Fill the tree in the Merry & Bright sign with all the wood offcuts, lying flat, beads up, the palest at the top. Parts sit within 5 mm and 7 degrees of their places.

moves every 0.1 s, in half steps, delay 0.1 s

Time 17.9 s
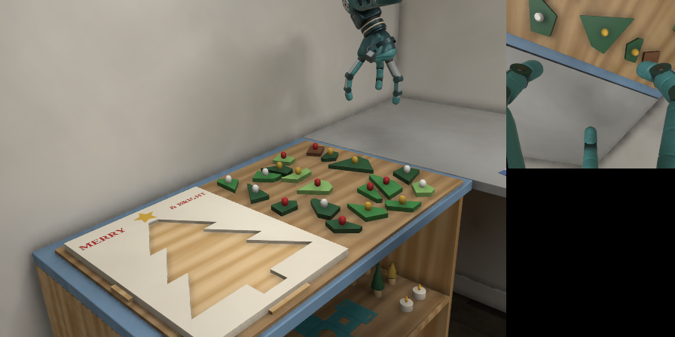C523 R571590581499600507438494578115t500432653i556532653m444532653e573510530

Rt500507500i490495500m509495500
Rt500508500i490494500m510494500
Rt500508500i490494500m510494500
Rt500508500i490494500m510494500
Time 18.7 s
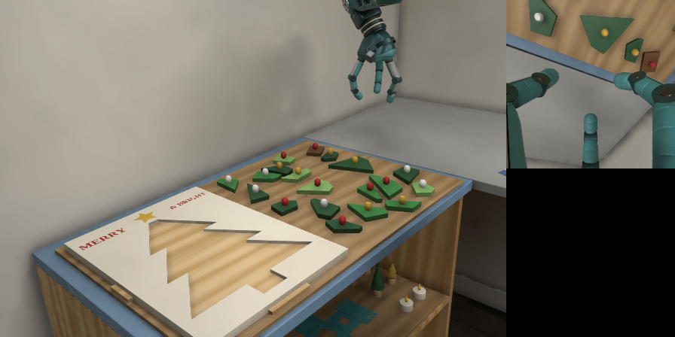C523 R571590581499600507438494578066t500451653i533519653m467519653e573510530

Rt500512500i489493500m511493500
Rt500513499i490494499m510494499
Rt500513499i494497499m506497499
Rt500513500i497498500m504498500
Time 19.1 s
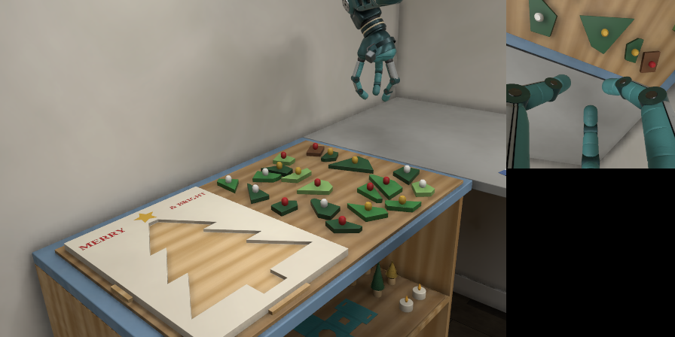C523 R571590581499600507438494578037t500467653i520512653m480512653e573510530

Rt500503500i498499500m502499500
Rt500506497i488493495m512493495
Rt500503500i499500500m501500500
Rt500506499i495497498m505497498
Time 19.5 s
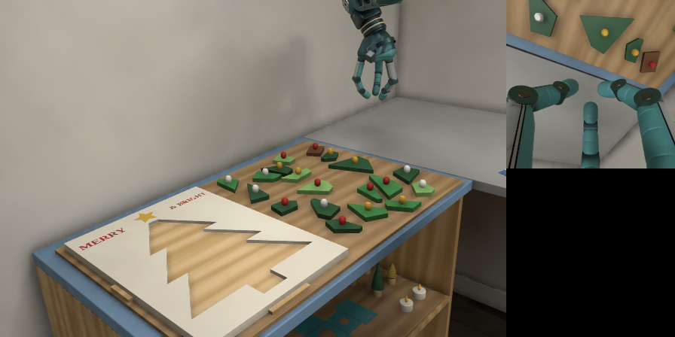C523 R571590581499600507438494578020t500476651i513508651m487508651e573510530

Rt500511496i489494494m511494494
Rt500501501i504502502m496502502
Ri507504503m493504503
R499502504503502500500
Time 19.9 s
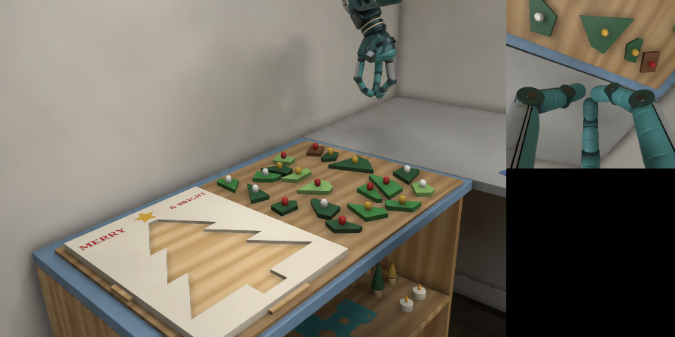C523 R571590581499600507438494578012t500483651i511506650m489506650e573510530

R499508510506508500500
R498514517511514500500
R499520521514520500500
R498524526518526498500
